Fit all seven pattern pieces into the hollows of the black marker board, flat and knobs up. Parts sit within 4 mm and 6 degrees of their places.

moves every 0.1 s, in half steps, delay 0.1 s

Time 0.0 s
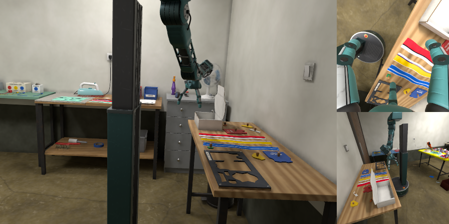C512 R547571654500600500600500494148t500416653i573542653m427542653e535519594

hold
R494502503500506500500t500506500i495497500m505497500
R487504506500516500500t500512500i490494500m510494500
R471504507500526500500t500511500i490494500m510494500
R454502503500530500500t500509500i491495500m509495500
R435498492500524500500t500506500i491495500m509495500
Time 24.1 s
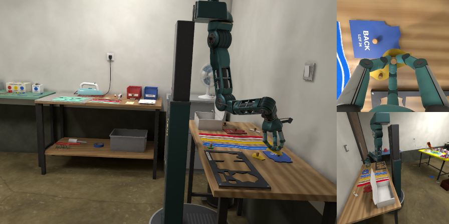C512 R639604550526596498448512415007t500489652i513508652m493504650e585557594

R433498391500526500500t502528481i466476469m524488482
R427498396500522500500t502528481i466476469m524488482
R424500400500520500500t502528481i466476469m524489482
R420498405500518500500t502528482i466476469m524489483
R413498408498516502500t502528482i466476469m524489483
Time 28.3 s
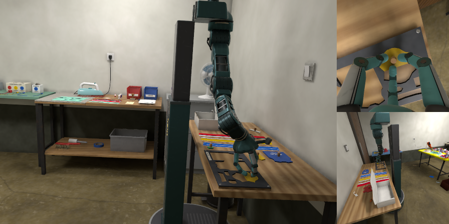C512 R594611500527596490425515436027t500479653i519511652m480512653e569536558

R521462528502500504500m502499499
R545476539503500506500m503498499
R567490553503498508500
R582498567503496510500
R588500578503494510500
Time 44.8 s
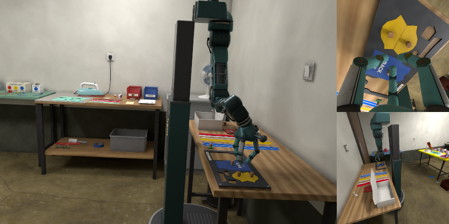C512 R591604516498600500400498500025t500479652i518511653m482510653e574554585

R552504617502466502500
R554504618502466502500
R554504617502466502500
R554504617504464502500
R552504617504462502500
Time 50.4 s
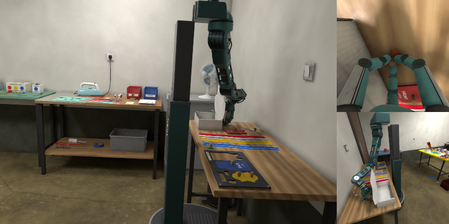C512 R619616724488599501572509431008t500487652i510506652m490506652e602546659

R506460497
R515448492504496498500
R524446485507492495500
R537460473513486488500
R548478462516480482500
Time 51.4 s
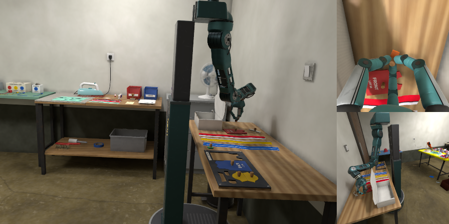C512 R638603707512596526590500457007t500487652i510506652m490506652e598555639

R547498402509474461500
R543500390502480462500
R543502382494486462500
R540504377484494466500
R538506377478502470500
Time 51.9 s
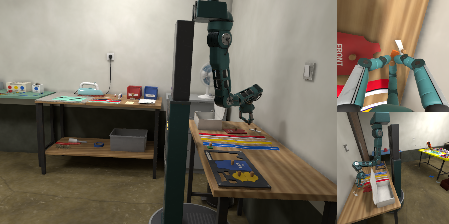C512 R651602679537587533592470475007t500487652i510506652m490506652e587560625

R538506379475508477500
R538506379473510479500
R534506377472514483500
R532506375470518487500
R530504376471520489500
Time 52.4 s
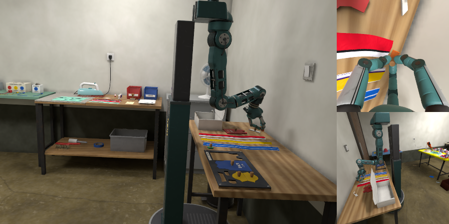C512 R660604646555583511583448478007t500487652i510506652m490506652e580561620

R526502374471520491500
R521500373471520495500
R517500373473522497500
R513498372476522499500
R509498372476520503500
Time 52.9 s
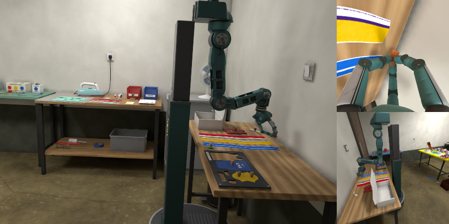C512 R665604612558579482576439478007t500487652i510506652m490506652e581561618

R505498371478520505500
R499498369479520507500
R491498370483520508500
R483496373485518510500
R477496372487516512500
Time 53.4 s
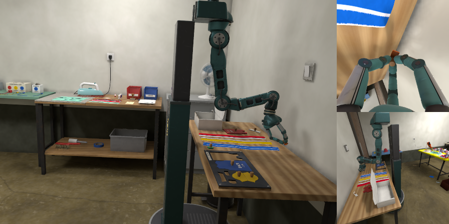C512 R664603577549578460576440475007t500487652i510506652m490506652e588560614

R469498373489514513500
R461498376493512513500
R452496379496512515500
R442496384498510516500
R435498389502508518500
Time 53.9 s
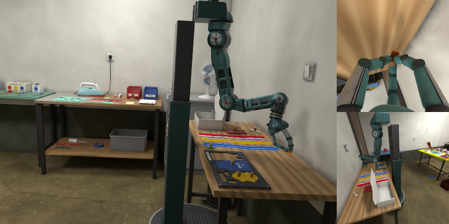C512 R653603545534580451580448470007t500487652i510506652m490506652e594558603

R427498394504506518500
R418498399506504517500
R409498408510500517500
R402496419512498519500
R393496428514494518500
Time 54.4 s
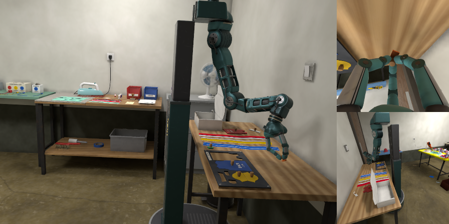C512 R631603518520588456586463465007t500487652i510506652m490506652e595553588

R386498439516492520500
R382500453519488522500
R377500466521486524500
R375500478525484523500
R374500491527482523500
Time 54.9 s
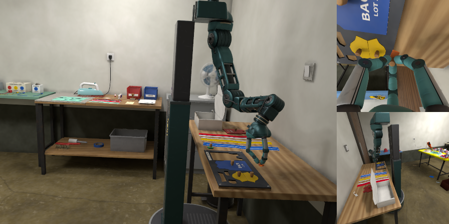C512 R599603506506596474594486470007t500487652i510506652m490506652e588549576

R387504501527482523500
R406508507524484519500
R434518508518488514500
R458528505511494509500
R478534503505498505500
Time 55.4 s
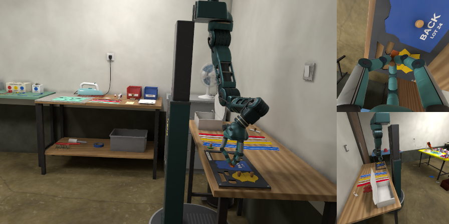C512 R574606507493600495598506482007t500487652i510506652m490506652e583547571

R492532499
R500522500
hold
hold
hold
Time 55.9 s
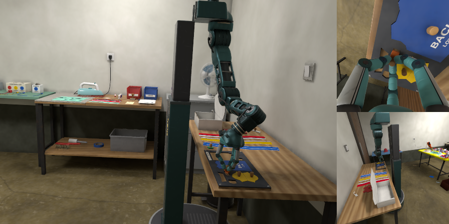C512 R572611507492600496598507483007t500487652i510506652m490506652e582546571

R502506500500500498500
R502512500
R500512500500500498500
R500510500
R500510500
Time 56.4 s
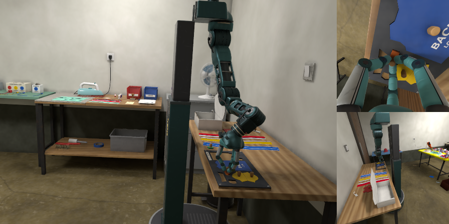C512 R572613507493600496598506483007t500487652i510506652m490506652e582546570

R500508500
hold
R500504502
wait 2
R500502500t500514493i482490489m518490489
R500500500t500501500i499500500m501500500
Rt500499500i501500500m499500500
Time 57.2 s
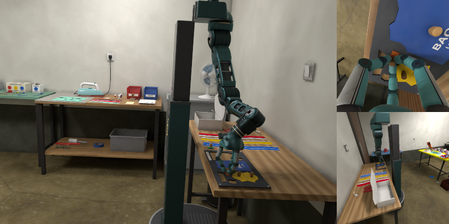C512 R572614507493600495598506483008t500487652i510506652m490506652e582546570

Rt500499500i501501500m499501500
Rt500498499i501501499m499501499
Rt500498499i502501499m498501499
Rt500494500i506503500m494504500
hold
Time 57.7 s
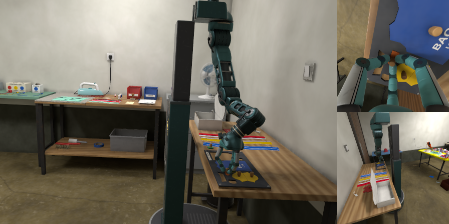C512 R573614507493600495598506483017t500482652i514508652m487508652e582546570

Rt500497501
R500490502
R502476502
R509464509500498500500
R522458518500492500500
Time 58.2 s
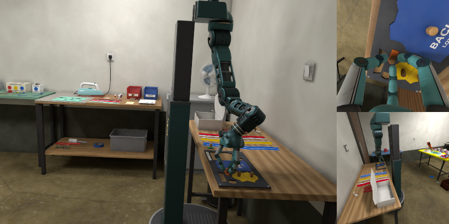C512 R573610507493600495598506483025t500479653i518510652m482510653e582547572

R538464536502484500500
R555480554502478500500
R567496575504470502500
R575504592504462502500
R578506602504458500500
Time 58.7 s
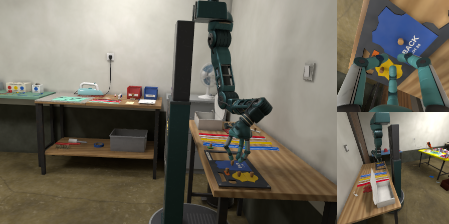C512 R588605523493600496600507507025t500479653i518510652m482510653e586555588

R577506608504456500500
R573506608504452500500
R571504610504448500500
R567504607504448500500
R564502603506448499500
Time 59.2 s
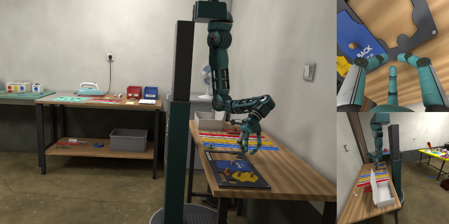C512 R607606552494600496587507549025t500479653i518510652m482510653e581561610

R560502602506448499500
R558502598504448500500
R555502592504448500500
R555502590506448499500
R553502590506450499500
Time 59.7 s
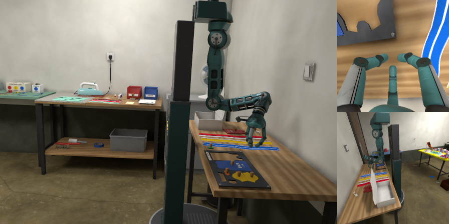C512 R622606577495600496555506583025t500479653i518510652m482510653e574561618

R553502592504450500500
R554502596504452500500
R556502600504452500500
R559500606506452497500
R559500612506452497500
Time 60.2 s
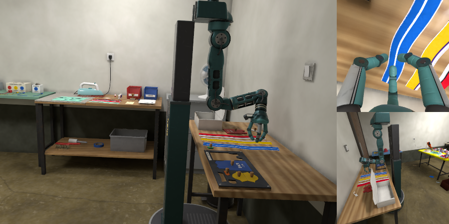C512 R636607603496600497513504599025t500479653i518510652m482510653e576561618

R558500616504456500500
R556500620504458500500
R555500622504462500500
R551498625504464500500
R547496625504468498500
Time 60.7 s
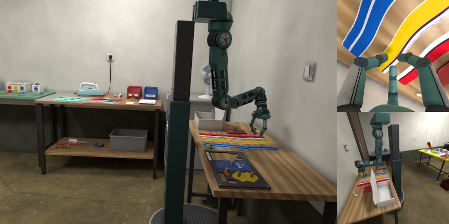C512 R650606634497600497476502597025t500479653i518510652m482510653e588560625

R545494628504470498500
R541494626504472500500
R539494628504474500500
R535496627502476498500
R531496625502478498500
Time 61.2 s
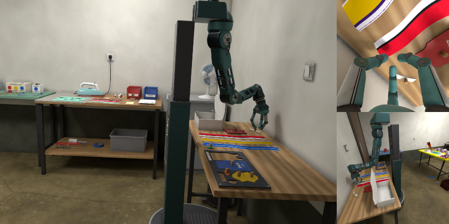C512 R660605668499600498453501588025t500479653i518510652m482510653e602553642

R525498614502480498500
R517502597504484498500
R511506573504488500500
R506508552502490500500
R503506530
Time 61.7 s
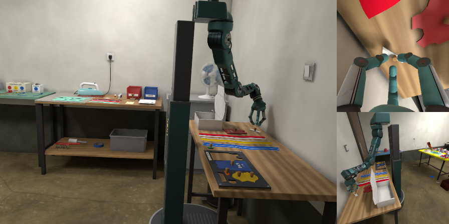C512 R664606691500600499441500581025t500479653i518510652m482510653e610543657

hold
hold
hold
R500520498
R500538498
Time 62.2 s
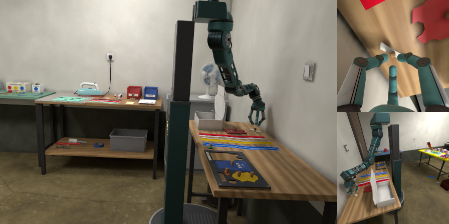C512 R665608692500600499440500580025t500479653i518510652m482510653e610542658

R500540500
R502532500t500503500i498499500m503499500
R500522500t500506500i496498500m504497500
R500512498
Rt500506500i496498500m505497500
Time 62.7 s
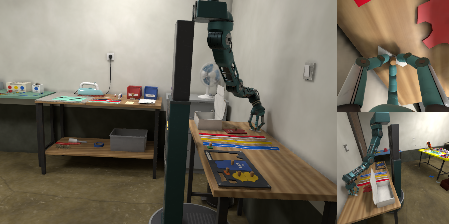C512 R665616692500600499440500580018t500484653i515509652m485509653e611541660

R500500500t500506500i496498500m505497500
Rt500506500i496498500m505497500
Rt500501499i499500499m501499499
Rt500511494i486492492m514492492
Rt500521486i474485481m526485480
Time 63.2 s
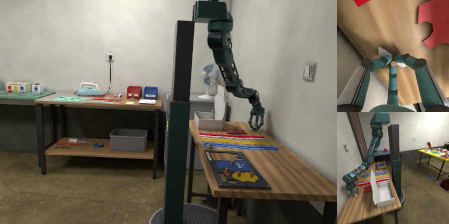C512 R665616692500600499440500580010t500488653i513507652m488507653e611541660

R500498500t500528481i467481472m533481471
R500480500
R500460498t500526483i468482473m532482473
R499446490
R497444478
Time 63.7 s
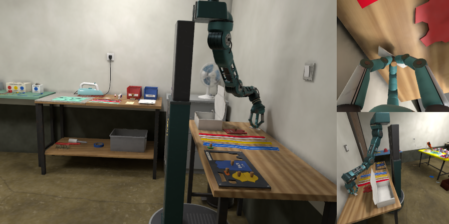C512 R665609692500600500440500580007t500490652i512507651m490506652e610543658

R495456460500502500500
R493474440500504500500
R487488421500506500500
R481496408500508500500
R474498396500508500500
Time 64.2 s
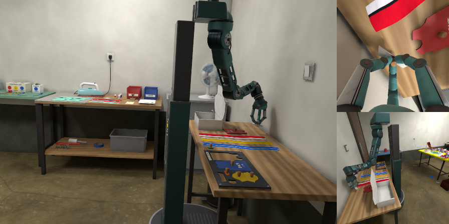C512 R662602675500600500444500583007t500490652i512507651m490506652e603552645

R469496391500508500500
R467496387498510500500
R464496383498512502500
R462494384498514502500
R460494384500514500500
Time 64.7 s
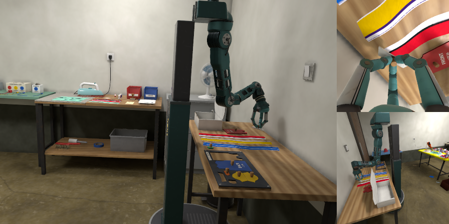C512 R653601645500600500452500588007t500490652i512507651m490506652e589559628

R458494384500516500500
R458494384498518500500
R458494384498520500500
R456492386498520500500
R457492394498522500500
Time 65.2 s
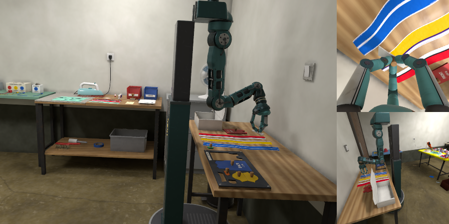C512 R641599614500600501467499594007t500490652i512507651m490506652e574561618

R458492398498522500500
R461494404498522500500
R461494410498522500500
R461494412498522500500
R462494416498522500500
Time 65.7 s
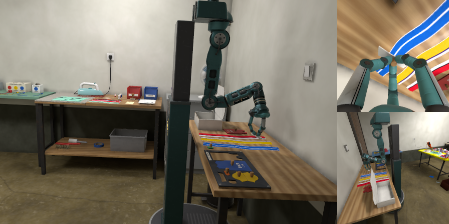C512 R630597589500600501487499599007t500490652i512507651m490506652e567561620

R462496416498522500500
R460496418498520500500
R458494418498520500500
R458494420498518500500
R459494426498516500500
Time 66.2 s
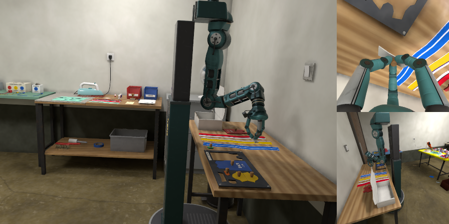C512 R619595568500600501505499600007t500490652i512507651m490506652e570561621

R460496436498514500500
R468496451498512502500t500525483m532483473
R476498467498508500500m532483473
R486498482498504500500m532483473
R495500495m532483473
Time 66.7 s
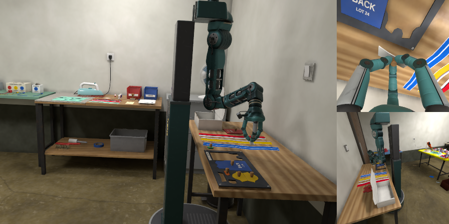C512 R611595556500600500514500599007t500490651i512507651m490506651e573561619

Rm532483473
Rm532483473
Rm532483473 B499500501
Rm532483473 B493500506
Rm532483473 B481500517
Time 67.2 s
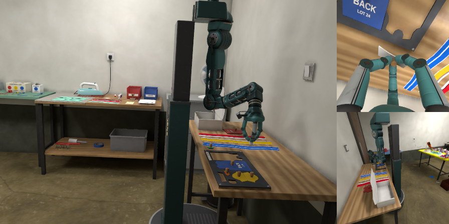C512 R611595556500600500514500599007t500490651i512507651m490506651e572561619

Rm532483474 B467499529
Rm532483474 B454498540
Rm532483474 B445498548
R494498501m532483474 B439497552
Rm532483474 B437497555
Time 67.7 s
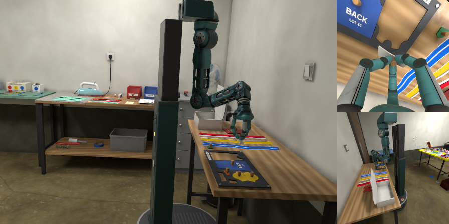C512 R595595564500600500499500600007t500490651i512507651m490506652e547561620

Rm532483474 B437497554
Rm532484474 B442497550
Rm532484474 B449498544
Rm532484474 B460498534
Rm532484474 B472499523
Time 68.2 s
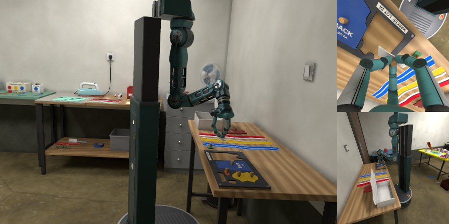C512 R574594568501600500482500598007t500490651i512507651m490506652e518561616

Rm532484474 B487499512
R506502499i468482473m532484474
Rm532484474
R504500502m532484474
Rm532484474
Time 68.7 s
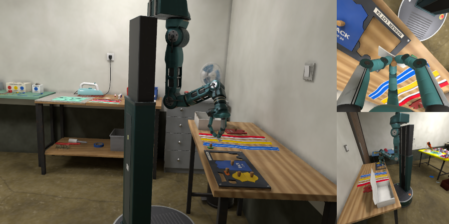C512 R574595569500600500480500598007t500490651i512507651m490506652e515561615

Rm532484474
Rm532484474
Rt501525484m532484474
Rt501525484m532484474
Rt501525484m532484474
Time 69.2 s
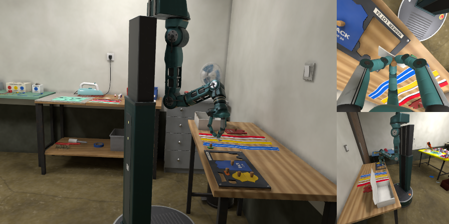C512 R573595569500600500480500598007t500490651i512507651m490506652e515561615

Rt501525484m532484474
R499500494t501525484i468482473m532484474 B500500500
R499502474500506500500t501525484i468482473m532484474
R500506452500510500500t501525484i468482473m532484474
R500508428500514500500t501525484i468482473m532484474
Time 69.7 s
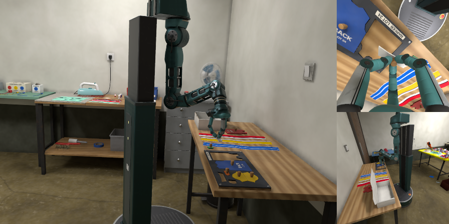C512 R573595564500600500484500599007t500490652i512507651m490506652e518561613

R495510408500516502500t501525484i467482473m532484474
R491510392498516502500t501525484m533484474
R489512389498514500500t501525484m533484474
R489512387498510500500t501525484m533484474
R489510387498508500500t501525484m533484474
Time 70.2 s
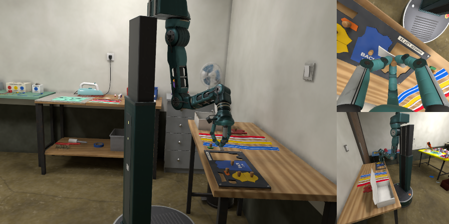C512 R571598536499600500496500600007t500490652i512507651m490506652e528560601

R489510387t501525484m533484474
R489510389498502500500t501525484m533484474
R487510393t501525484m533484474
R489510403498500502500t501525484m533484474
R488514419t501525484m533484474
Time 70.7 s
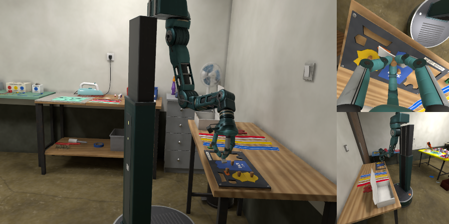C512 R567601508498600500499500600007t500490652i512507651m490506652e535553582

R491518437498498500500t501525484m533484474
R493526459t501525484m533484474
R495532476t501525484m533485474
R497536490t501525484m533485474
R500532498t501525484m533485474
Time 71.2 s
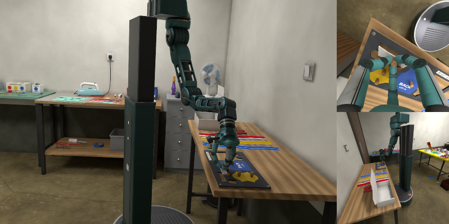C512 R565608497498600500498500600007t500490652i512507651m490506652e537549574

R500518500t501525484m533485474
Rt501525484m533485474
Rt501525484m533485474
Rt501525484i467482472m533485474
R502502502t501525484m533485474
R502506502500498502500t501525484m533485474
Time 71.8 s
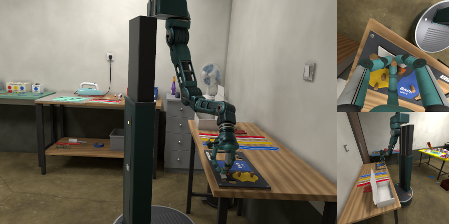C512 R565611497498600500498500600007t500490652i512507651m490506652e537549574

R502510502t501525484m533485474
R502512500t501525484m533485474
R500510500t501525484m533485474
R500510500t501525484m533485474
R500508500t501525484m533485474
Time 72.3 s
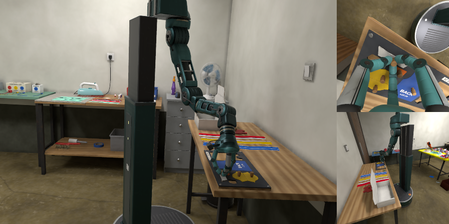C512 R566614498497600500497500600007t500490652i512507651m490506652e537548574

R500504500t501525484m533485474
Rt501525484m533485474
Rt501525484m533485474
Rt501525484m533485474
Rt501517491i477487484m523490485
R500500500t500504498i494497497m506497497
R500498500t500499500i501500500m499500500
